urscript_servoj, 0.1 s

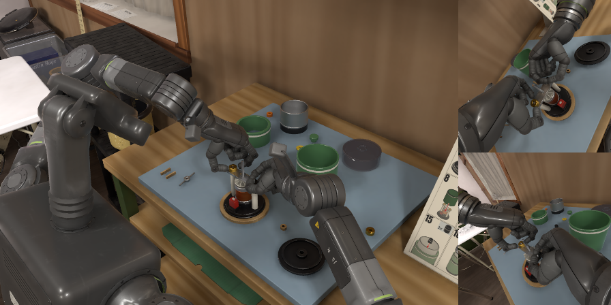R joints 85 52 -60 121 -80 47 -125, 433 -19 105, -37 73 -57, 89 46 1, 0, tips 19 39 105, 19 53 106, 6 43 71, -10 41 64, -22 39 58. L joints 128 36 -88 121 85 -74 61, 438 35 107, -1 0 -100, -87 50 1, 11, tips 18 -29 106, 17 -66 108, 7 -43 72, -10 -41 62, -22 -39 56. Torso joints 149. Base. Camera -84 -587 745, 52 62 -59, 74 -67 -6
servoj([1.4892, 0.9044, -1.0410, 2.1044, -1.3951, 0.8187, -2.1762]) # right
rq_move(255) # right
set_thumb([0.019, 0.039, 0.105]) # right
set_index([0.019, 0.053, 0.106]) # right
set_middle([0.006, 0.043, 0.071]) # right
set_ring([-0.010, 0.041, 0.064]) # right
set_little([-0.022, 0.039, 0.058]) # right
servoj([2.2309, 0.6252, -1.5313, 2.1188, 1.4892, -1.2936, 1.0559]) # left
rq_move(226) # left
set_thumb([0.018, -0.029, 0.106]) # left
set_index([0.017, -0.066, 0.108]) # left
set_middle([0.007, -0.043, 0.072]) # left
set_ring([-0.010, -0.041, 0.062]) # left
set_little([-0.022, -0.039, 0.056]) # left
set_torso([0.149])
set_base([0.000, 0.000, 0.0000])

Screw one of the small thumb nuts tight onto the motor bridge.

servoj([1.4788, 0.9049, -1.0489, 2.1049, -1.3994, 0.8179, -2.1772]) # right
rq_move(254) # right
set_thumb([0.017, 0.038, 0.106]) # right
set_index([0.018, 0.056, 0.108]) # right
set_middle([0.006, 0.043, 0.072]) # right
servoj([2.3083, 0.5014, -1.5807, 2.1216, 1.4401, -1.5083, 1.5495]) # left
rq_move(227) # left
set_middle([0.007, -0.044, 0.074]) # left
set_ring([-0.010, -0.041, 0.063]) # left
set_little([-0.021, -0.039, 0.058]) # left
set_base([0.000, 0.000, -0.0004])
